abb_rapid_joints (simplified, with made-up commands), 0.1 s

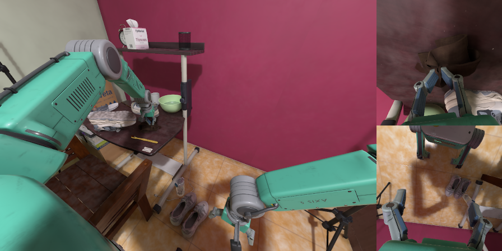R joints 104 -3 52 110 90 50 -71, 328 10 642, 0 0 -100, 0 100 0, 116. L joints 118 28 -13 68 -2 -32 2, 593 634 711, 21 13 -97, -52 86 0, 7. Torso joints 161. Base. Head 32 34. Camera 119 50 1182, 70 43 -57, 52 -85 0
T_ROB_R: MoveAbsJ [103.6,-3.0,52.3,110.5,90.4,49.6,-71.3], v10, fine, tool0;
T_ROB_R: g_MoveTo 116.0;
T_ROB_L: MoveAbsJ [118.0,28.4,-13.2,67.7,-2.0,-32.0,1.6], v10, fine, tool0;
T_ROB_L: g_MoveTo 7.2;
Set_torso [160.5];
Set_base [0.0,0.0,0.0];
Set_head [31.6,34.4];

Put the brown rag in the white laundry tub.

T_ROB_L: MoveAbsJ [119.9,29.0,-14.1,71.7,-2.5,-29.5,1.1], v200, fine, tool0;
T_ROB_L: g_MoveTo 6.0;
Set_base [0.1,0.0,0.0];
